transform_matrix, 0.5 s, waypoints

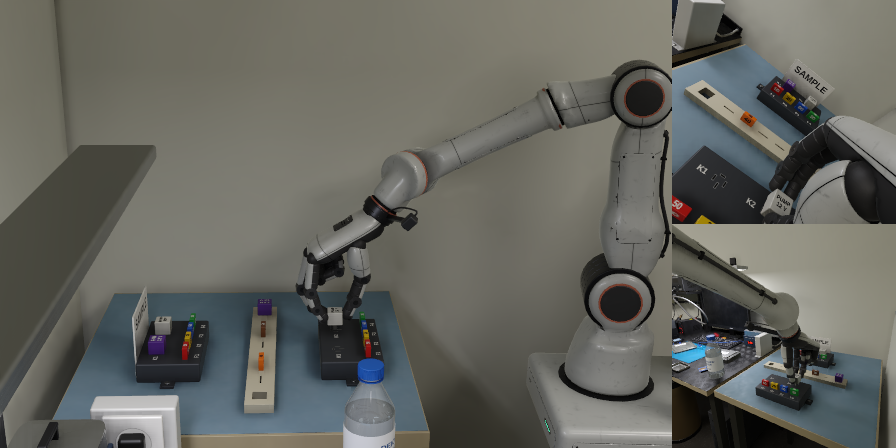R 568 -26 77, 1 0 -100, 100 9 1, 23, tips 22 44 176, 33 88 178, 9 87 178, -14 60 79, -31 59 72. Camera 537 1444 734, 2 -95 -31, -100 -2 1
matrix: -0.094 0.996 0.005 0.568 0.996 0.094 0.000 -0.026 0.000 0.005 -1.000 0.077; gripper: 0.023; thumb: 0.022 0.044 0.176; index: 0.033 0.088 0.178; middle: 0.009 0.087 0.178; ring: -0.014 0.060 0.079; little: -0.031 0.059 0.072

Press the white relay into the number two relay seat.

matrix: -0.125 0.992 0.004 0.567 0.992 0.125 0.001 -0.026 0.000 0.004 -1.000 0.067; gripper: 0.008; thumb: 0.023 0.060 0.172; index: 0.032 0.081 0.176; middle: 0.009 0.078 0.174; ring: -0.014 0.061 0.079; little: -0.030 0.059 0.072
